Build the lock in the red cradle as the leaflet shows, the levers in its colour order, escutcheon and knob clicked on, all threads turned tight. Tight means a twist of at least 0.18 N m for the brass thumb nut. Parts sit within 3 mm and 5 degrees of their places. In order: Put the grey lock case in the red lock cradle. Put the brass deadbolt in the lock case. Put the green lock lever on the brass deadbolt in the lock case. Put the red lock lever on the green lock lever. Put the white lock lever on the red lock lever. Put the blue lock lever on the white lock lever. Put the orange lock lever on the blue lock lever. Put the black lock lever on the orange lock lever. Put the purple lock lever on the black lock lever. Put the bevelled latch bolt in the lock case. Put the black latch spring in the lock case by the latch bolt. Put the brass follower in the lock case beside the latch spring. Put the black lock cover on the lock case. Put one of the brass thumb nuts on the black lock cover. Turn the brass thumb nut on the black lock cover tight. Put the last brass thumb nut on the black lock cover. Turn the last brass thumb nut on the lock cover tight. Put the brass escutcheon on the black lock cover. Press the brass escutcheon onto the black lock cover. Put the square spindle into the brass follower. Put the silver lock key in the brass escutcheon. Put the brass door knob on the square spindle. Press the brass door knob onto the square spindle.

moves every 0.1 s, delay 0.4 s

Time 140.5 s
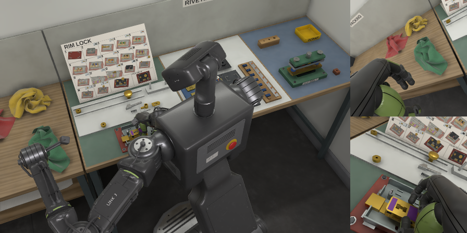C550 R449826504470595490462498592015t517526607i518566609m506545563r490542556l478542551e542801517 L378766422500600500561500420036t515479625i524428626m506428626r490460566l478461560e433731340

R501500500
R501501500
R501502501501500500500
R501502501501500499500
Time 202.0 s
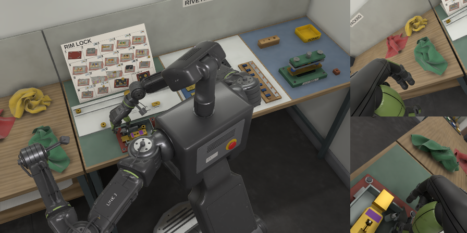C550 R429828509498600499411498455024t515520625i515574626m506544574r490540566l479539559e520760542 L378766422500600500561500420036t515479625i524428626m506428626r490460566l478461560e433731340

hold
R503498500
R504497501
R504491501
R503484501
R503481501
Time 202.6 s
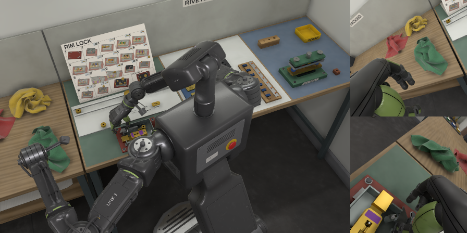C550 R428828509498600499411498455025t515519625i515574626m506544574r490540566l479539559e520760542 L378766422500600500561500420036t515479625i524428626m506428626r490460566l478461560e433731340

R504483501
R503489500
hold
hold
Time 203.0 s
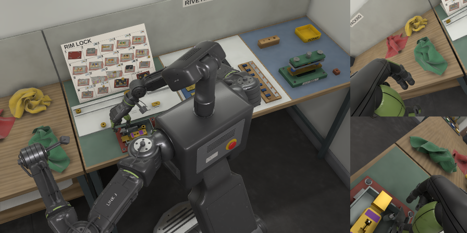C550 R429823509498600499411498455025t515519625i515574626m506544574r490540566l479539559e522757544 L378766422500600500561500420036t515479625i524428626m506428626r490460566l478461560e433731340

hold
Rt500499500i500502500
Rt500492501i500509501
Rt500481501i500520500
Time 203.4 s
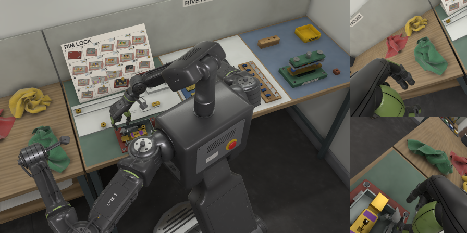C550 R430820510498600499411498455025t515519625i515574626m506544574r490540566l479539559e522756545 L378766422500600500561500420036t515479625i524428626m506428626r490460566l478461560e433731340

Rt500473499i500526498
Rt500476497i500522497
hold
hold
hold
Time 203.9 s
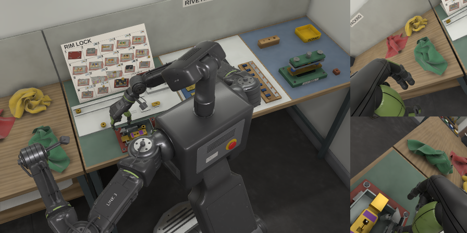C550 R430820509498600499411498455050t515503626i515593626m506544574r490540566l479539559e522756545 L378766422500600500561500420036t515479625i524428626m506428626r490460566l478461560e433731340

hold
R510496507500501500500t500510502i500495502
R519494515500503500500t500516500i500489502
R529495525500506500500t500517497i500489502e530492514
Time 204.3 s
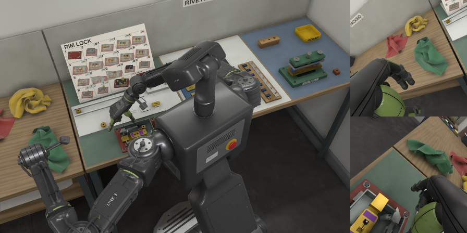C550 R430820509498600499411498455071t515488623i515606624m506544574r490540566l479539559e522756545 L378766422500600500561500420036t515479625i524428626m506428626r490460566l478461560e433731340

R537497532500508500500t500513492i500488497e538492515
R541498535500509500500t501513484i500490493e542495513
R541499534500510500500i500489487e543495510
R540499533500510500500t500504491i501490484e542495507
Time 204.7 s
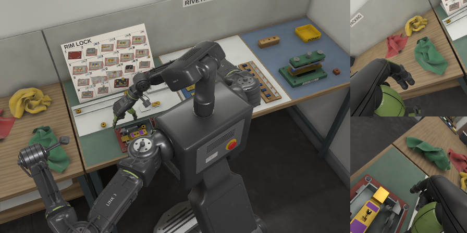C550 R435818514498600499410498457056t515500624i515598626m506544574r490540566l479539559e527755547 L377766422500600500561500420036t515479625i524428626m506428626r490460566l478461560e433731340

R540499534500510499500t499501499i500497498e542495504
R540499534500510499500t500506498i500497502m500500498r500500499l500500499e541494502
R540499534500510500500t500501500i500500499m499500500r500499500l500500501e541495499
R540499534500511500500t501504499i501494494m500500499r500500499l500500499e540494497
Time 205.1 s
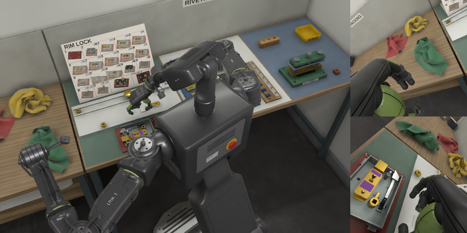C550 R454818532498600500404498473032t516515608i515581613m506544574r490540566l479539559e550751554 L378766422500600500561500420036t515479625i524428626m506428626r490460566l478461560e433731340

R540499534500511500500t501506499i502491493m500500497r500500497l501500497
R540499535500511499500t501500499i500502500m500500501r500500501l501500500
R540499535500511500500t500497500i500503499
R540499535500511500500t500495500r500500502l500500502
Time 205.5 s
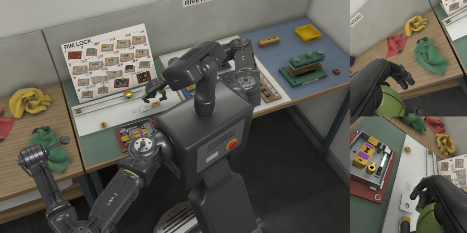C550 R469818545499600500401499486028t516518607i515578612m506544573r490540566l478539559e564750554 L378766422500600500561500420036t515479625i524428626m506428626r490460566l478461560e433731340

R540499534500511500500i500501498
R540499534500512500500e526493490
R540499534500512499500e522491491
R540499535500511499500
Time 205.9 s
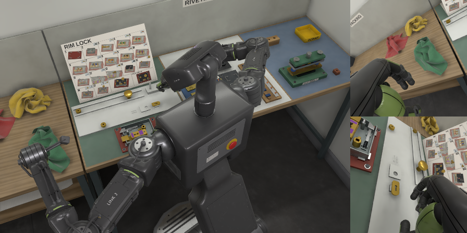C550 R486818561499600500400499504027t516518607i516577609m506543574r490540566l479539559e580747552 L378766422500600500561500420036t515479625i524428626m506428626r490460566l478461560e433731340

R540500535500511500500
R540500535500511500500
R540499534500511500500
R539499534500511500500
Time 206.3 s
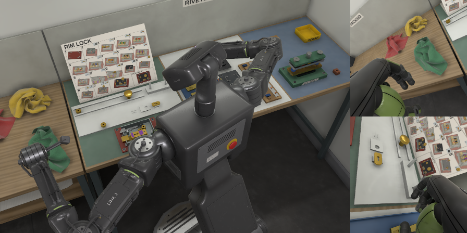C550 R505818579500600500403500523029t516517607i516578608m506544574r490540566l479539559e594744547 L378766422500600500561500420036t515479625i524428626m506428626r490460566l478461560e433731340

R539499535500511500500
R539499534500510499500
R540499534500510499500
R540500534500510500500e499499501
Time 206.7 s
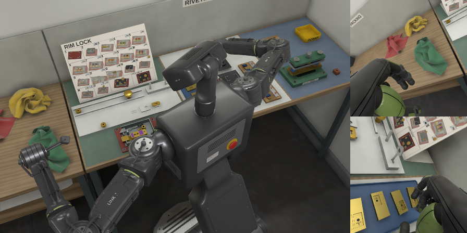C550 R522818595499600500408499539029t516517607i516578608m506544574r490540566l479539559e601743543 L378766422500600500561500420036t515479625i524428626m506428626r490460566l478461560e433731340

R539501535501509500500
R538504534501509500500
R536509531500508500500
R526515523500506499500
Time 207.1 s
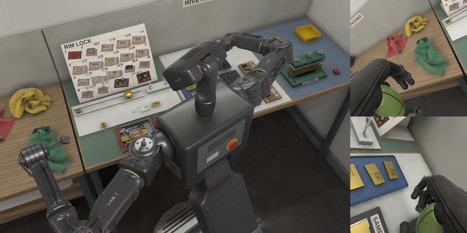C550 R540818610500600499415500553029t516517607i516578608m506544574r490540566l479539559e602743542 L378766422500600500561500420036t515479625i524428626m506428626r490460566l478461560e433731340

R514518512500504499500
R506512505
R502503501501501500500
hold
